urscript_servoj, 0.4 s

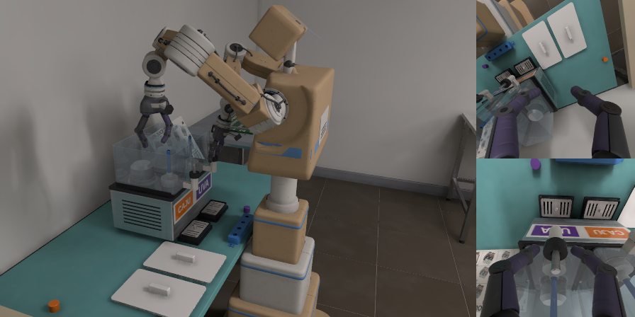R joints 110 0 -116 121 -65 -9 118, 328 -91 272, 26 0 -96, 1 100 0, 50, tips 0 -34 146, 0 33 147. L joints 150 45 -128 115 -77 36 37, 347 331 474, 8 -4 -100, 42 91 0, 48, tips 0 33 146, 0 -32 146. Torso joints 591. Base. Camera -260 1303 868, 30 -88 -37, -94 -34 3
servoj([1.9260, -0.0021, -2.0193, 2.1101, -1.1370, -0.1560, 2.0666]) # right
rq_move(154) # right
set_thumb([0.000, -0.034, 0.146]) # right
set_index([0.000, 0.033, 0.147]) # right
servoj([2.6226, 0.7813, -2.2332, 2.0123, -1.3416, 0.6217, 0.6512]) # left
rq_move(157) # left
set_thumb([0.000, 0.033, 0.146]) # left
set_index([0.000, -0.032, 0.146]) # left
set_torso([0.591])
set_base([0.000, 0.000, 0.0000])

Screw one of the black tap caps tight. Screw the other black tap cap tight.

servoj([2.0450, 0.0403, -1.9513, 2.1610, -1.1415, -0.0402, 2.0479]) # right
rq_move(173) # right
set_thumb([0.000, -0.032, 0.146]) # right
set_index([0.000, 0.029, 0.147]) # right
servoj([2.5356, 0.7090, -2.1328, 2.1016, -1.2588, 0.5707, 0.9496]) # left
rq_move(156) # left
set_thumb([0.000, 0.033, 0.145]) # left
